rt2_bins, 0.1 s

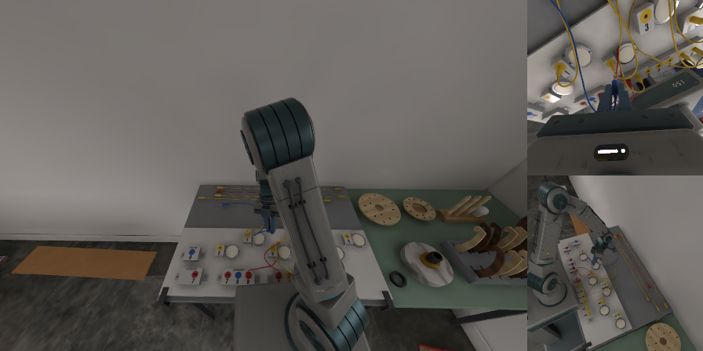R 353 89 156, -44 -4 -90, -39 -89 23, 11. Base. Camera 6 144 784, 72 -5 -69, -7 -100 0

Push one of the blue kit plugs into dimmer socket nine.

0 120 143 124 136 136 136 255 128 128 128
